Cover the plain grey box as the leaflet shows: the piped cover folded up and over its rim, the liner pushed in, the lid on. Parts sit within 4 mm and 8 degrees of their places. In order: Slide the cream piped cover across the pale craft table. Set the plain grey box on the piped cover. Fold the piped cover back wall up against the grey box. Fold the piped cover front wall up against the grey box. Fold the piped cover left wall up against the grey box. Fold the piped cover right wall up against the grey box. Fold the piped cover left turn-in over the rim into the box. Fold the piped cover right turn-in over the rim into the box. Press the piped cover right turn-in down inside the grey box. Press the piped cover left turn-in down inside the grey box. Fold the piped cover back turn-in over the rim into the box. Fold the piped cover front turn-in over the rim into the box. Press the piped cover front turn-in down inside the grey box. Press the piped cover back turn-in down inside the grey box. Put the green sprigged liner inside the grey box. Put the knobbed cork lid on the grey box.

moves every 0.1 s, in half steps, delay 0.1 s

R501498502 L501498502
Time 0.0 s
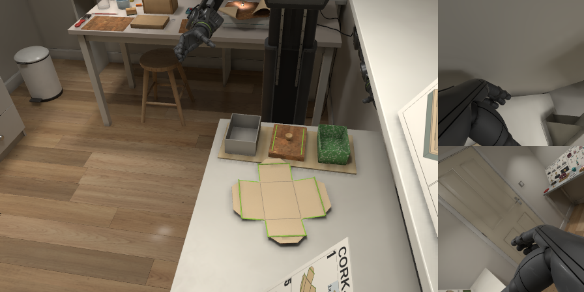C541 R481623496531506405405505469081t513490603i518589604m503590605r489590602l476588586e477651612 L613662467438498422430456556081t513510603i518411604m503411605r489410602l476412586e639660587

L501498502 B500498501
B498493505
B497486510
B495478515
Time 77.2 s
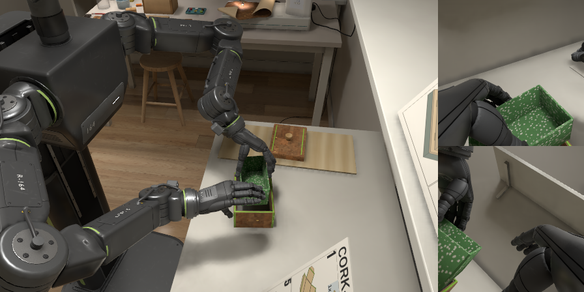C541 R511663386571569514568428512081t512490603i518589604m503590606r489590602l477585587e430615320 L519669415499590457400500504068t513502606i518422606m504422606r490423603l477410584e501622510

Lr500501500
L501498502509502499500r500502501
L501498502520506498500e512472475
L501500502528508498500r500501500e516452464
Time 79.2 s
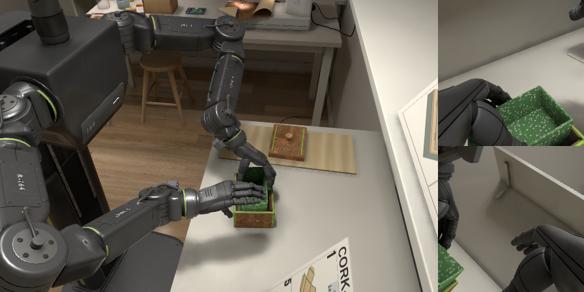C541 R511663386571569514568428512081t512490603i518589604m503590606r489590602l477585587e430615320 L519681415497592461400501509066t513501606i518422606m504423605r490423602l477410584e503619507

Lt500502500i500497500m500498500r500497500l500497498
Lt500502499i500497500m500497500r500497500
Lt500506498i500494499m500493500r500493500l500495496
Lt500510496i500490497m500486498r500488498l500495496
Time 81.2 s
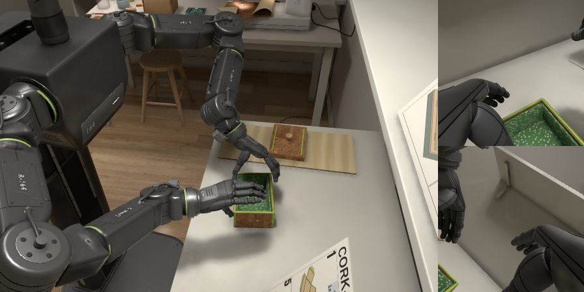C541 R512664387571569514568428511081t512490603i518589604m503590606r489590602l477585587e431615320 L520674417500591458400503507081t513514601i518408602m503407603r489407600l477409583e503617509

R538504578 L549498608473486480500e448516614
R538506578 L555518620471488484500e436518621
R535506571500500503500 L557524626471492491500e428510617
R529506563 L557524626473496497500
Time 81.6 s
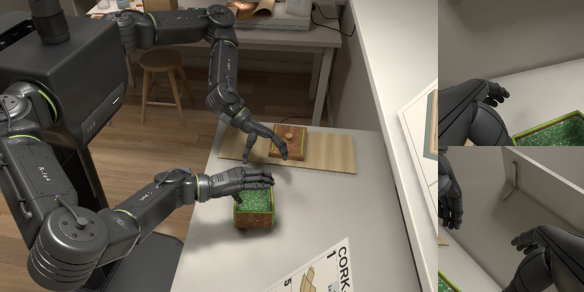C541 R518665399571569513569428511081t512490603i518589604m503590606r489590602l477585587e442616327 L529673433511584446401513499081t513514601i518408602m503407603r490407600l477409583e496618526

R525506553498500501500 L558522628475500503500
R523508547 L561520628476502507500
R521510544e538510540 L563518627476504512500
R520510539 L563518627478506513500
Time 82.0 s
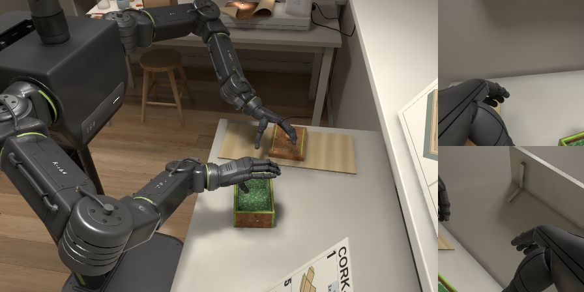C541 R522666407570570513569429512081t512490603i518589604m503590606r489590602l477585587e450619334 L537676450511576436401512498081t513514601i518408602m503407603r490407600l477409583e484618542

R519508538 L563518627478508513500
R518510536 L560520624478508513500
R516514533 L556524615478508511500
R510522525 L540536584481504508500
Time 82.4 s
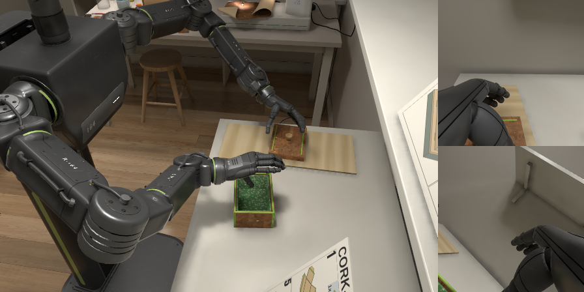C541 R526668414570570512569429512081t512490603i518589604m503590606r489590602l477585587e455620340 L548680472501567426400503501081t513514601i518408602m503407603r490407600l477409583e477616549

R505528514e513516522 L524546552486502505500
R500522507500500500500e508512514 L509536523
hold
L498508501
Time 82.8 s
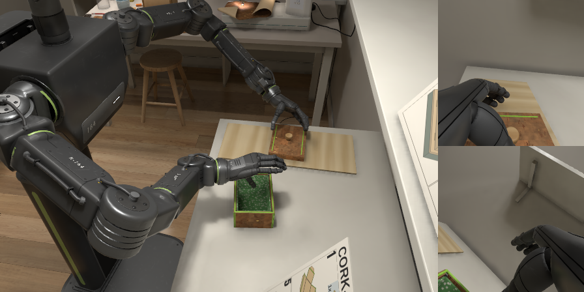C541 R527672416570570512569429512081t512490603i518589604m503590606r489590602l477585587e457623344 L552686480498562421400500503081t513514601i518408602m503407603r490407600l477409583e477619549

L497502500
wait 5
L498496497
hold
hold
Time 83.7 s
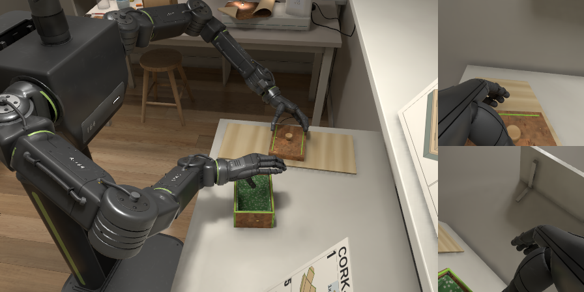C541 R527672416570570512569429512081t512490603i518589604m503590606r489590602l477585587e457624344 L552686481498562421400500502081t513514601i518408602m503407603r490407600l477409583e477620548

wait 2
Li499500500m500506501r500501500
Lt500499501i498501501m500528497r500517501l500507504
Lt500498502i496503502m501548481r500543492l502532506
Lt500497502i496503502m501544466r502555467l505554489
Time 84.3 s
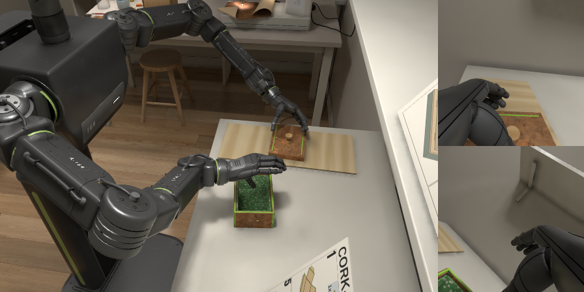C541 R527672416570570512569429512081t512490603i518589604m503590606r489590602l477585587e457624344 L553686480498562421400500503081t513514602i516408603m504426602r489418602l477414586e477620548

Lm501527464r502538458l505547468
Lm501509479r502515469l502524463
Lm501502494l501505479
Lm500501497r500501494l501500492
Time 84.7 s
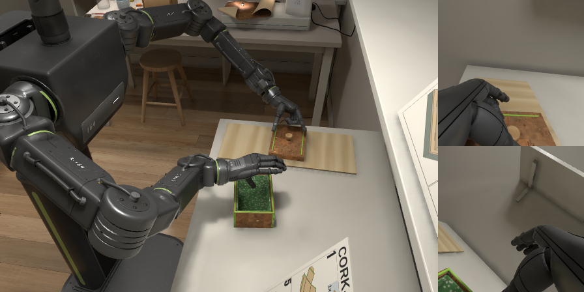C541 R527672416570570512569429512081t512490603i518589604m503590606r489590602l477585587e457624344 L552686480498562421400500502061t513511603i513412604m505463565r492466561l482468555e477620548

R499502498 Lt500497501i500503501r500500496l501500496
R502522499 Lt500492501i500508501
R506546501 Lt500489501i500512501l500500499
R508566501e504540524 Lt500488501i500510500
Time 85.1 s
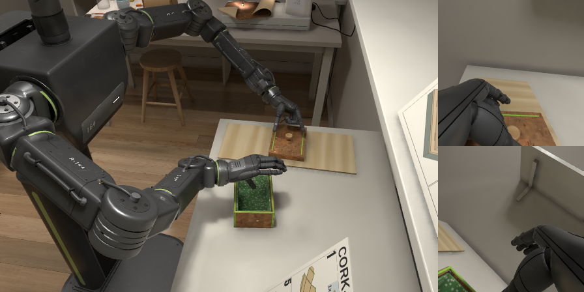C541 R527674416570570512569429512081t512490603i518589604m503590606r489590602l477585587e457624344 L552686480498562421400500502052t513505604i513419606m505464563r492466556l482467550e477620548

R511574502498500501500e505542528 Lt500488500
R510568500e504538527 Lt500488500i500506499
R508558501e502534523 Lt499500500i500499500
R503544500e501526519 Lt500496500i500505500m500500499r500500498l500500499
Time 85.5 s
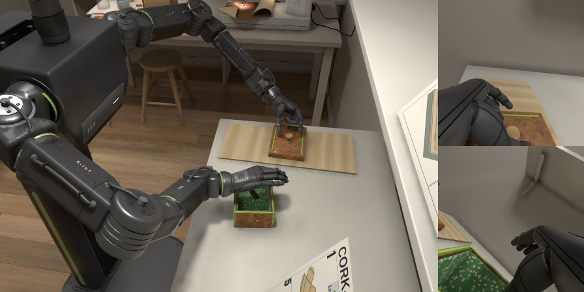C541 R529685417570571512570429512081t512490603i518589604m503590606r489590602l477585587e458630348 L553686480498562421400500502032t513491605i513429606m505464563r492466556l482467550e477620548

R503530500 Lt499500500i500502500m500499500r500500499l500499500
R500518500 Lt500498500m501500500
R499504498 Lt500497500i499504500m500500501
R493476497
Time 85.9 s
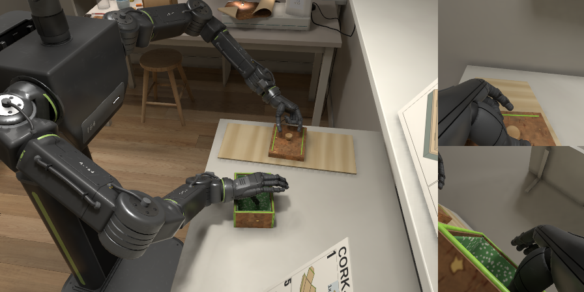C541 R530690417570571512570429513081t512490603i518589604m503590606r489590602l477585587e458634350 L552686480498562421400500502031t512491605i513431606m506463562r492466555l482467550e477620548

R488450496 Lt500500499i500501500l500501500
R485426496e500454473 Lt500494499i501506499m500500499l500501499
R483418497e500450473 Lt500498500i500501500l500501500
R483422497e500452476 Lt500499500
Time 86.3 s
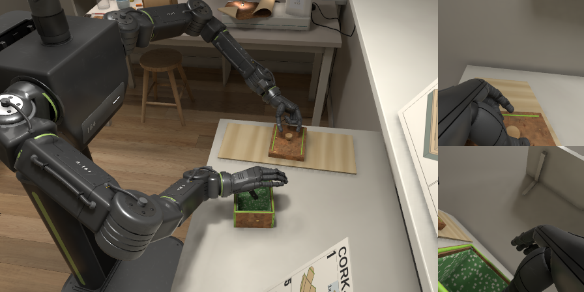C541 R529684417569571512570430512081t512490603i518589604m503590606r489590602l477585587e458631348 L553686480498562421400500503026t513488604i513435606m505463563r492466555l482467550e477620548

R486434498e498462480
R489456498e499474488 Li500499500
R493476497
hold
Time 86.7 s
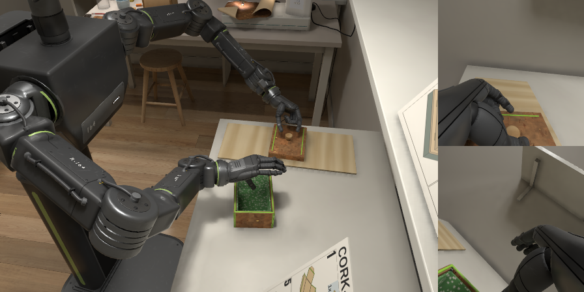C541 R527673416569571512570430512081t512490603i518589604m503590606r489590602l477585587e457624345 L552686480498561421400500503025t513487604i512435606m505463562r492466555l482468550e477620548

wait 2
R497498500
L496500498t500498500i500502499
L496512498t500496500i500505499l501499500
L496524498t500498500i500502500
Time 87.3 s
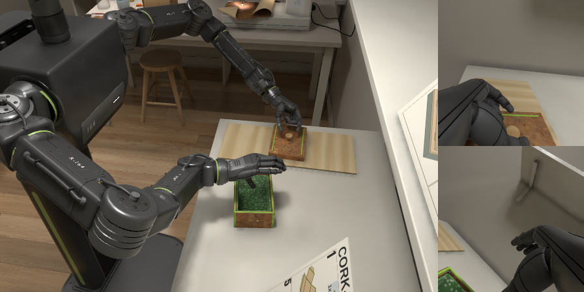C541 R527672416570571512570429512081t512490603i518589604m503590606r489590602l477585587e457623344 L553686480498562421400500503025t513487604i513435606m505463562r492466555l482468550e477620548

L497534500t500497500i500503500
L497534500t500501500i500499500m500500501
L494524499t500501500i500499500
Lt500501500
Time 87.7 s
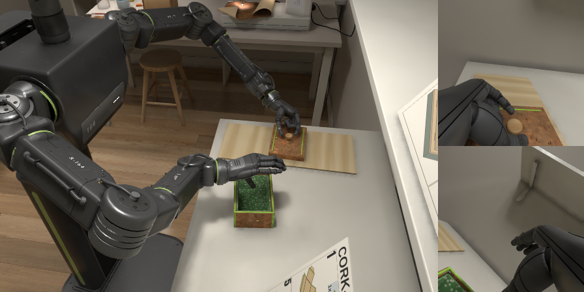C541 R527672416570571512570429512081t512490603i518589604m503590606r489590602l477585587e457623344 L552691480498562421400500503020t513484604i513438605m505464562r492466555l482467550e477623547

hold
L497500500t500497500i500502500
Lt500495500i500504500
Li500504500
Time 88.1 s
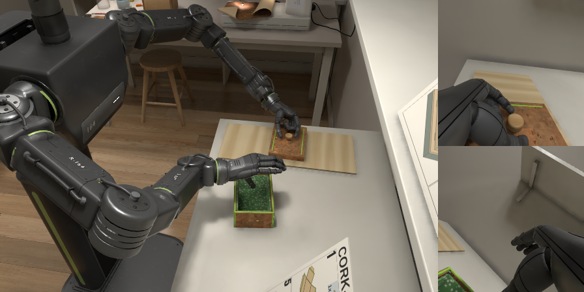C541 R527672416570571512570429512081t512490603i518589604m503590606r489590602l477585587e457623344 L552693480498562421400500503021t513484604i513437605m505464563r492466555l482467550e477625547

Lt500496500i500504500
Lt500496500i500504500
Li500504500
Lt500496500i500504500
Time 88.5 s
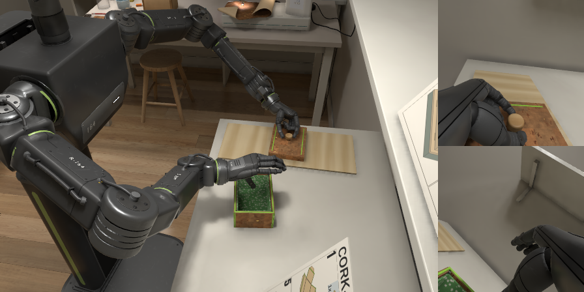C541 R527672416570571512570429512081t512490603i518589604m503590606r489590602l477585587e457623344 L552693480498562421400500503014t513479604i513442605m505464563r492466555l482467550e477625547

Lt500496500i500505500
Lt500501500i500501500
Lt500496499i500505499m500500499
Lt500491497i501510497m500500497r500500498l500500498
Lt501488496i502512496
Lt501489497m500500497r500500497l500500498
L497498500498500501500t501488497i502512497m500500497l501500498
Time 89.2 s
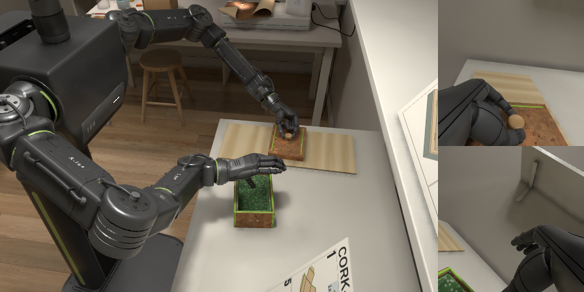C541 R527672416570571512570429512081t512490603i518589604m503590606r489590602l477585587e457623344 L552693480498562421400500503009t513476604i513446605m505463560r492466553l482467548e477625547

Li501511497r500500498
Lm500500497r500500498l500500498
hold
Lm500500497r500500498l500500498
hold
L498494497
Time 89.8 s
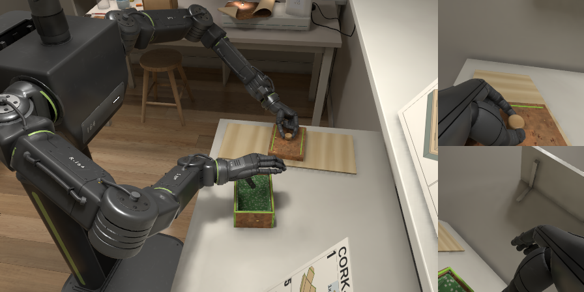C541 R527672416570571512570429512081t512490603i518589604m503590606r489590602l477585587e457623344 L552693480498561421400500503009t513476604i513446605m505463556r492467550l482467546e477625547

R496498498 L494470492m500499498r500499498l500499498
R494498495502498499500 L490444482502498499500
R484496484 L475432454502494499500
R474496474503498498500 L458436422501490502500
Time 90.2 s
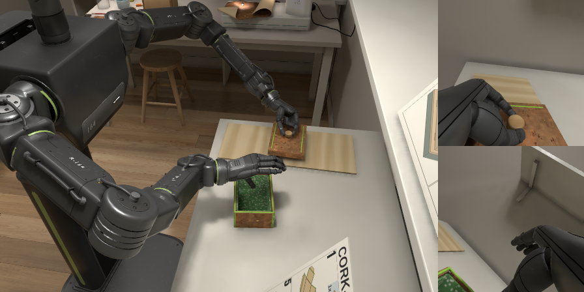C541 R527672416570571512570429513081t512490603i518589604m503590606r489590602l477585587e457623344 L552689480498561421400500502009t512476604i513446605m505462553r492466548l482466543e477622548

R469494466502498496500 L443444398501488502500r499499499l500499500e491512504
R466494463502498496500 L434452385500486503500e498522497
R462492460502498496500 L432456379500486500500
R458492458503498498500e464490459 L430460376500484500500
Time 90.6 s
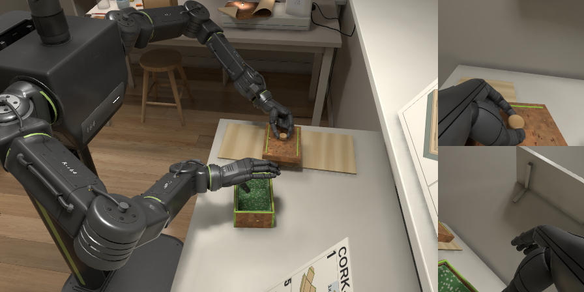C541 R522671411571569514568428512081t512490603i518589604m503590606r489590602l477585587e453623339 L544680464503562422400498495009t512476604i513446605m505462553r491465547l482465543e475622549

R453488457503498498500e460486457 L430464373499486498500
R446484455502498496500e453486455 L430470373497486500500
R435480453e440492449 L429478371497490500500
R424474451e420500441 L429488371499492498500
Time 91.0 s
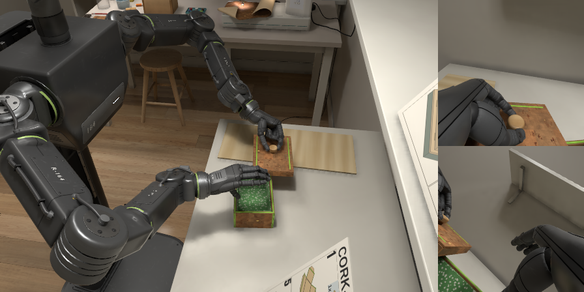C541 R515669405572568516567427512081t512490603i518589604m503590606r489590602l477585587e447622332 L533675444509562422401499487009t512476604i513446605m505462553r491465547l482465543e479628544

R413468449500500497500 L429498374
R408464450 L432504379500496497500
R416466457500502497500 L442508397e529558409
R431472465 L454508420499498498500e520546425
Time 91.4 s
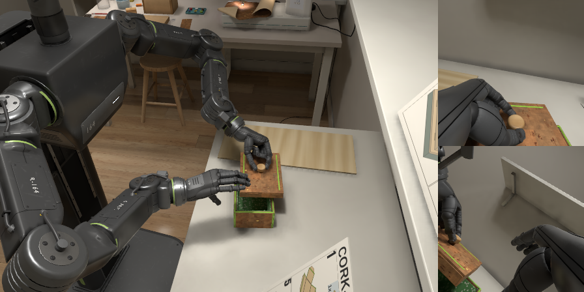C541 R502665397572567516566426512081t512490603i518589604m503590606r489590602l477585587e434621323 L523675424512562422401499484009t512476604i513446605m505462553r491465547l482465543e485639531

R456482479499502498500 L470504450e514526451
L484502474
hold
hold
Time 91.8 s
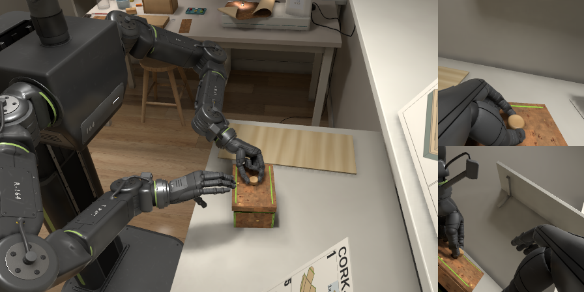C541 R495662393573567515566426512081t512490603i518589604m503590606r489590602l477585587e425620318 L519675416513561422401500483009t512476604i513446605m505462553r491465547l482465543e488644521

hold
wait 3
L498500504
hold
hold
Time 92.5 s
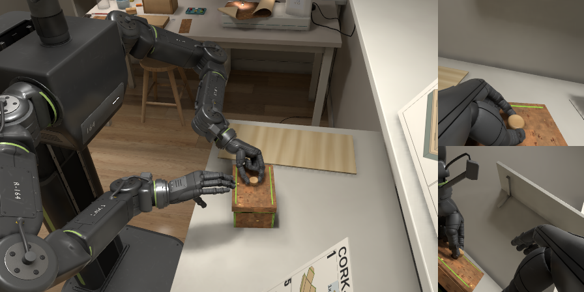C541 R495662393573567515566426512081t512490603i518589604m503590606r489590602l477585587e424620318 L519676416513561422401500484009t512476604i513446605m505462553r491465547l482465543e488645521

hold
hold
L495494496508500494500
L493490493515498490500
L489492491518498487500
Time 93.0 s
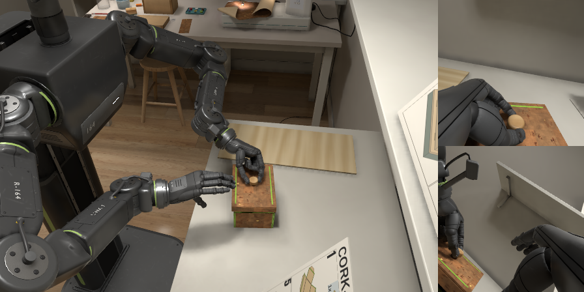C541 R495662393573567515566426512081t512490603i518589604m503590606r489590602l477585587e424620318 L518675416514563423401501483009t512476604i513446605m505462553r491465547l482465543e488645521

R497498500 L489498491515498487500
L492510496
L498516501
L505516507500500500500
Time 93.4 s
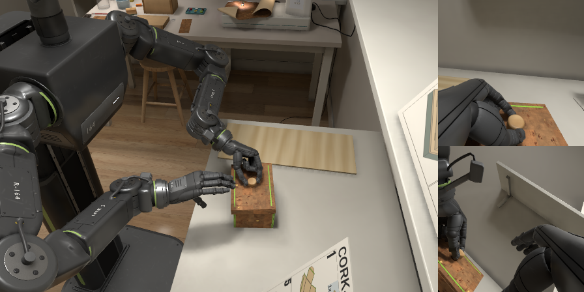C541 R495662393573567515566426512081t512490603i518589604m503590606r489590602l477585587e424620318 L517676415519567428402509483009t513476604i513446605m505462553r491465547l482465543e489645517

L508514511497500502500
L509514513493500507500
L509516513488500511500
L505516511486500512500
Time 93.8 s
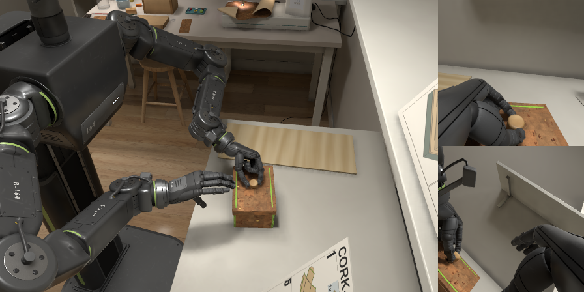C541 R495662393573567515566426512081t512490603i518589604m503590606r489590602l477585587e424620318 L518678416518567428402507483009t513476604i513446605m505462553r491465547l482465543e488646518

L503518508487500509500
L500520503
L497520500495500503500
L494516499e499502498
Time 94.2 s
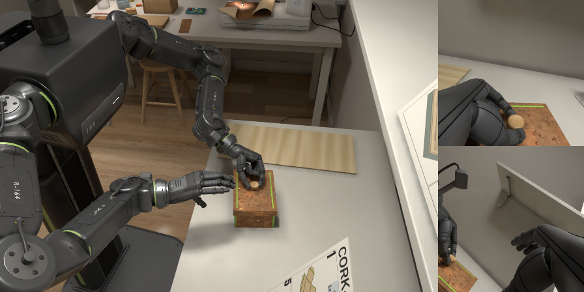C541 R495662393573567515566426512081t512490603i518589604m503590606r489590602l477585587e424620318 L519681417514562423402501483009t513476604i513446605m505462553r491465547l482465543e486647521

Re496506501
hold
hold
hold
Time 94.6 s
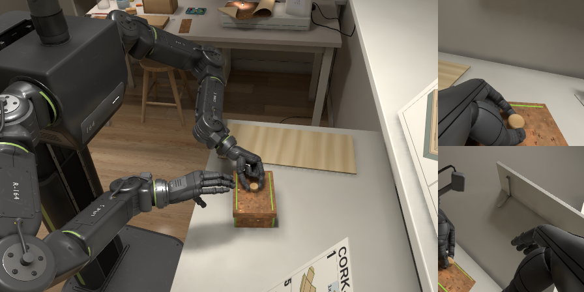C541 R495662393573567515566426512081t512490603i518589604m503590606r489590602l477585587e424620318 L519683416514562423402500483009t513476604i513446605m505462553r491465547l482465543e486647521

hold
L498498501500500500500
hold
hold
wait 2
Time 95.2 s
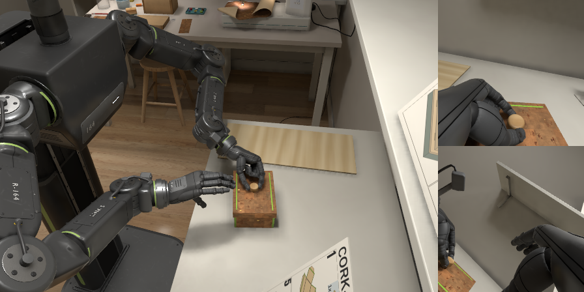C541 R495662393573567515566426512081t512490603i518589604m503590606r489590602l477585587e424620318 L519682416514562423402500483009t513476604i513446605m505462553r491465547l482465543e486647521

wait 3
Lt500489497r500499500
Lt500495499i501506499
Lt500501500i500499500r500501500
Lr500501500
Lt500502500i500499500
Lt500502500i500498500
Lt500503500i500497500
Lt500509500i500491500m500501504r500500502l500500502
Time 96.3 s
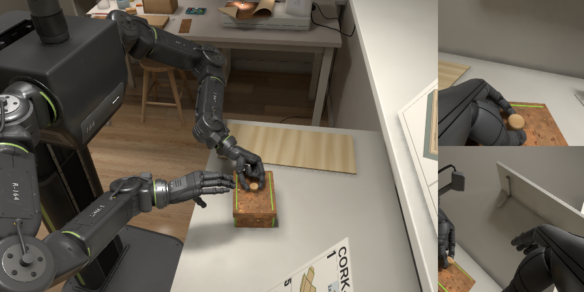C541 R495662393573567515566426512081t512490603i518589604m503590606r489590602l477585587e423620318 L519683416514562423402500483013t513478604i513443606m505462553r491465547l482465543e486647521

Lt500508500m500502506r500501505l500502504
Lm500501506r500501504l500501503
Lm500500505l501501504
Lm500499504r500500502l501501503
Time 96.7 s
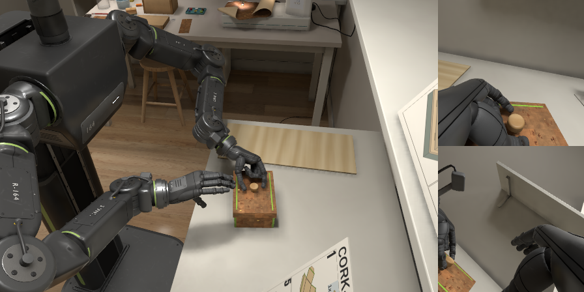C541 R495662393573567515566426512081t512490603i518589604m503590606r489590602l477585587e423620318 L519683416514562423402500483024t513486604i513435606m505464558r491466551l481466546e486647521

hold
Lr500500502
Lr500500502l500500501
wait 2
L496472505498502501500t500503500i500497500r500500501
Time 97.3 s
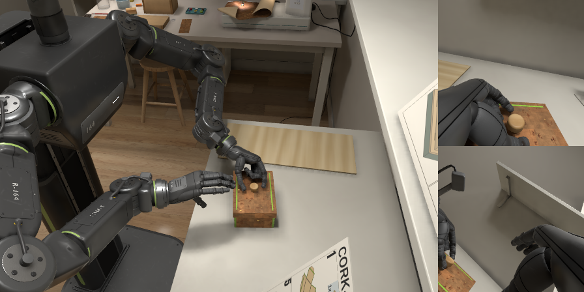C541 R495662393573567515566426512081t512490603i518589604m503590606r489590602l477585587e423620318 L519683416514562423402500483026t513487604i513434606m505463562r491467555l482467550e486647521

L492448516497504500500t500509500i500492500
L475438547493508500500t500514500i500487500
L461444576491512501500t500517500i500484499
L456458587490512502500t500516499i500485498e460446599
